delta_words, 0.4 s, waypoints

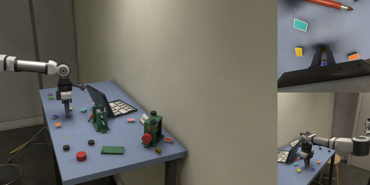R -348 581 1260, 0 100 0, 30 0 -95, 16. Base. Camera 603, 0 35 94, 100 0 0

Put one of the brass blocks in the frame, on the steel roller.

R right 1 up 28 near 1 cw 1 close 16 B500500500
